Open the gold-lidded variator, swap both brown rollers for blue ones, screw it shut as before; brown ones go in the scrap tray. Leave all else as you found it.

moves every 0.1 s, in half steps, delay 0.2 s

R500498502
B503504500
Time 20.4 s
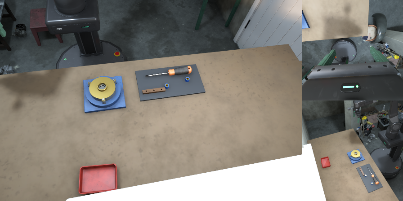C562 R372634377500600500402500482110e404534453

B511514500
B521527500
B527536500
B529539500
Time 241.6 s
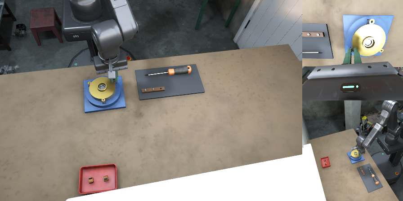C562 R476673364500600500401500484008e460545423

R500498500500620500500
R498498502500622500500
R498498502500622498500
R498498502500620498500
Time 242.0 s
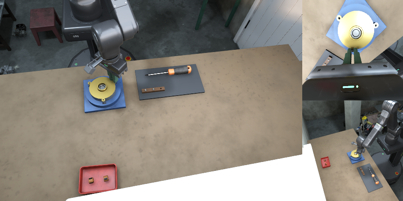C562 R476673364500600500425500567008e461545423

R498498502500620500500
R498498502500620500500
R498498502500622500500
R498498502500614500510
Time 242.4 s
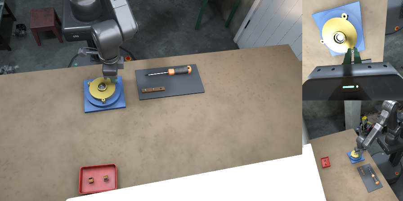C562 R476673364500600500517500599008e460545423

R498498500500570500508
R498498500500526500500
hold
hold
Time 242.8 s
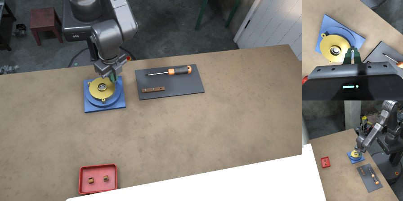C562 R476673364500600500573500568014e460545423

hold
hold
hold
R500500502500450500500
R500498502500400500500
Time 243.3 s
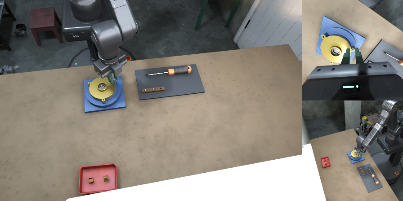C562 R476673364500600500574500568016e460545423

R498498502498380500500
R498498502498380500500
R498498502500380500500
R500498500500378500500
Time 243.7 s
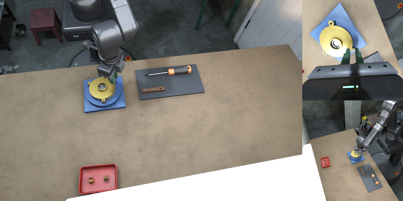C562 R476673364500600500524500597016e460545423

R498500500500378500500
R498500502500380500500
R498498502500380500500
R500498502500380500500
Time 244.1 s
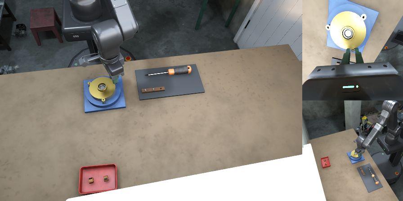C562 R476673364500600500439500579016e460545423

R500498502500380500500
R498498502500378500500
R498498500500378500500
R498500500500380500500
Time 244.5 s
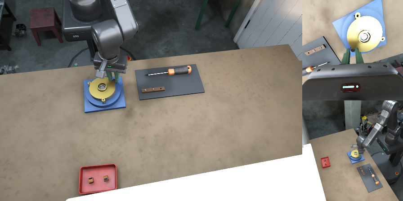C562 R476673364500600500400500502016e460545423

R498500502500380500500
R498498502500380500500
R498498502498380500500
R498498502498378500500
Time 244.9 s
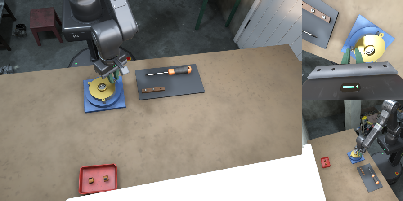C562 R476674364500600500436500423016e460545423

R500498502500378500500
R500498500500380500500
R498500502500380500500
R498500502500380500500
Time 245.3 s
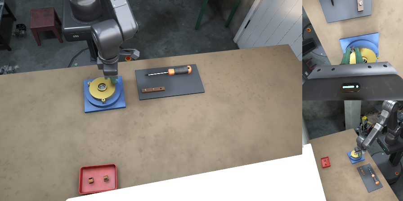C562 R476673364500600500532500405016e460545423

R498498502500380500500
R498498502498378500500
R498498502498378500500
R500498500500388500485
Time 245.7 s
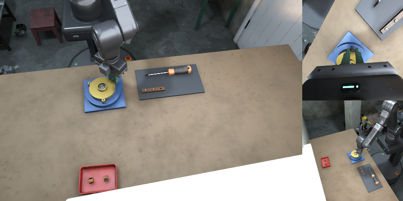C562 R476673364500600500594500465016e460545423

R500498500500430500500
R498500502500474500500
hold
hold
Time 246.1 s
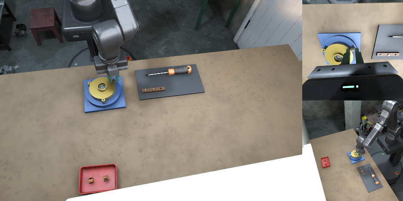C562 R476673364500600500596500528016e461545423

hold
R498498500500508500500
R498498500500550498500
R498498500500596498500
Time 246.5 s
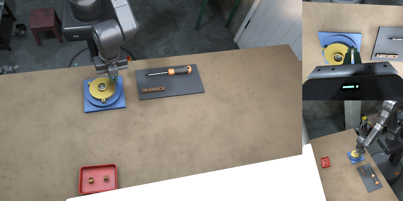C562 R476673364500600500595500530008e461545423

R498498502500616500500
R498498502500620500500
R498498502500620500500
R498498500500620500500
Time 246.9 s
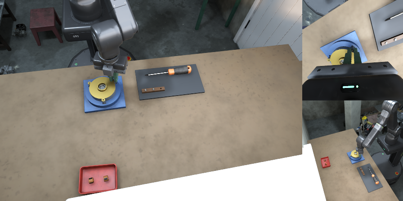C562 R476673364500600500596500472008e460545423

R500498500500620500500
R498498500500622500500
R498498502500622500500
R498498502500620500500
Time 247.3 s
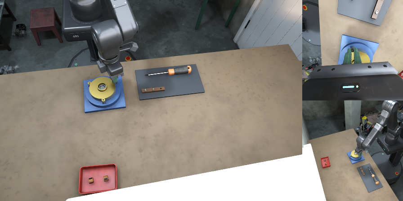C562 R476673364500600500539500408008e460545423

R498498502500620500500
R498498502500620500500
R498498502500620500500
R498498502500622500500
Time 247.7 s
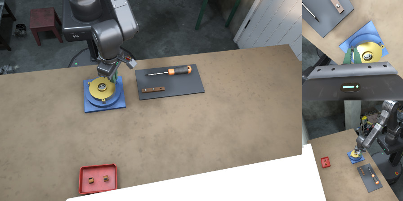C562 R476674364500600500452500412008e460545423

R498498502500622500500
R498498502500620500500
R500498500500620498500
R500498500500620498500
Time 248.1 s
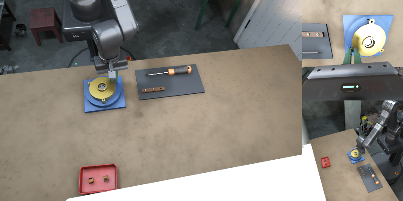C562 R476674364500600500400500495008e461545423

R498498502500622500500
R498498502500622500500
R498498502500620500500
R498498502500620500500
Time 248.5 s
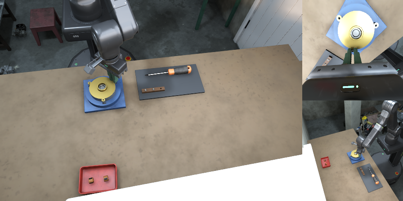C562 R476674364500600500434500575008e461545423

R498498502500620500500
R498498502500620500500
R498498502500622500500
R498498502500614500510
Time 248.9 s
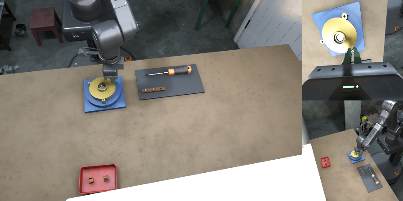C562 R476674364500600500506500600008e461545423

R498498502500570500508
R498498502500526500500
hold
hold
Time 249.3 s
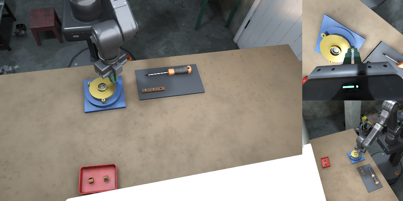C562 R476674364500600500572500569016e460545423

hold
hold
hold
R500500500498452500500
R500500500498404500500
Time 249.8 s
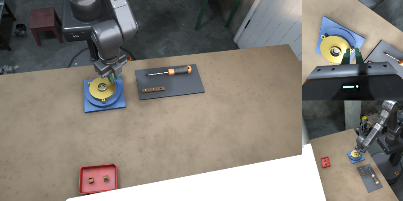C562 R476674364500600500574500568016e460545423

R498498502500386500500
R498498502500386500500
R498498502500386500500
R500498502500384500500
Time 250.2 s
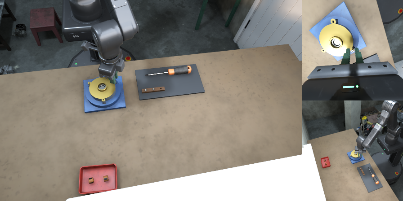C562 R476674364500600500516500599016e461545423

R500498500500384500500
R498498500500386500500
R498500502500386500500
R498498502500384500500
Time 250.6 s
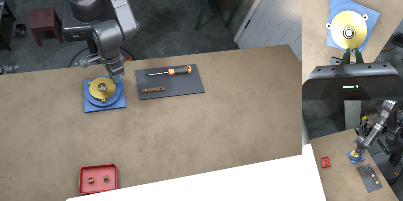C562 R476674364500600500436500577016e461545423

R498498502500384500500
R498498500500386500500
R498500500500386500500
R500500502500384500500
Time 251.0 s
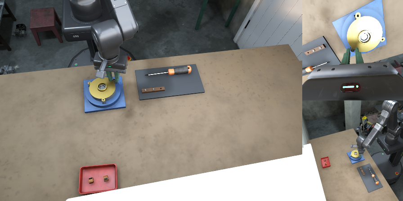C562 R476674364500600500400500502016e460545423

R500498502500384500500
R498498502500386500500
R498498502500386500500
R498498502500384500500
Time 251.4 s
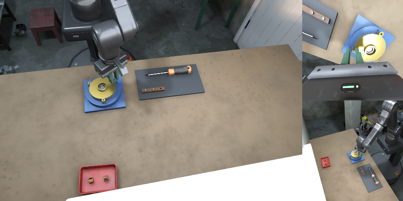C562 R476674364500600500433500426016e461545423

R498498502498384500500
R498498500498386500500
R500498502500386500500
R500500500500392500485
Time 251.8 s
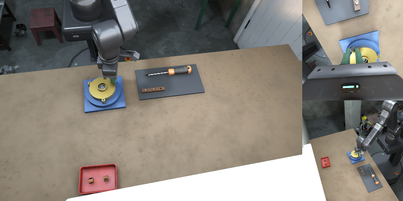C562 R476674364500600500512500401016e460545423

R498500502500432500500
R498498502500476500500
hold
R498498500500508500500
